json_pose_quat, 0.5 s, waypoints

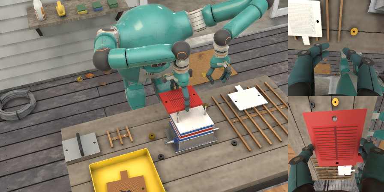R 511 -30 205, 1 1 -100, -100 0 -1, 113, tips 0 -65 147, 12 65 148, -12 65 148. L 382 213 123, 1 1 -100, 0 -100 -1, 34, tips 0 26 146, 12 -25 147, -12 -25 146. Base. Camera 1437 -439 1146, -71 19 -68, 31 95 -5
{"right": {"position": [0.511, -0.030, 0.205], "rotation": [0.008, -0.707, 0.707, 0.002], "gripper": 0.113, "thumb": [0.000, -0.065, 0.147], "index": [0.012, 0.065, 0.148], "middle": [-0.012, 0.065, 0.148]}, "left": {"position": [0.382, 0.213, 0.123], "rotation": [0.007, -1.000, 0.002, -0.005], "gripper": 0.034, "thumb": [0.000, 0.026, 0.146], "index": [0.012, -0.025, 0.147], "middle": [-0.012, -0.025, 0.146]}, "base": [0.000, 0.000, 0.000]}

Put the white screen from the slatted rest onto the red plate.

{"right": {"position": [0.558, 0.002, 0.192], "rotation": [0.011, -0.707, 0.707, -0.002], "gripper": 0.099, "thumb": [0.000, -0.025, 0.147], "index": [0.012, 0.034, 0.150], "middle": [-0.012, 0.033, 0.150]}, "left": {"position": [0.368, 0.344, 0.052], "rotation": [0.010, -1.000, 0.004, -0.004], "gripper": 0.033}}
